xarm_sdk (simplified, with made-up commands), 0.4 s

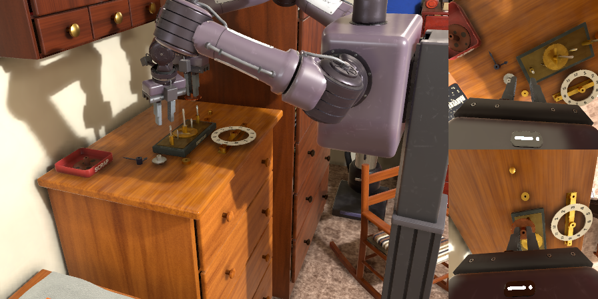R 613 -136 128, 0 0 -100, -100 1 0, 13. L 578 77 120, 16 -8 -98, -45 -89 0, 28. Base. Camera -125 1020 574, 43 -79 -43, -89 -46 -4
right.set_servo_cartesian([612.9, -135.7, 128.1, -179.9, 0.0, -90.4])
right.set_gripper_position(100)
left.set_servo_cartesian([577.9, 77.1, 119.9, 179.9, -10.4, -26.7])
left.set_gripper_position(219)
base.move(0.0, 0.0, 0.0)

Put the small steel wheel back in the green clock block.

right.set_servo_cartesian([594.6, -85.0, 116.8, -180.0, 0.1, -90.5])
right.set_gripper_position(0)
left.set_servo_cartesian([574.6, 127.8, 74.1, 179.9, -0.5, -30.4])
base.move(0.0, 0.1, 0.0)
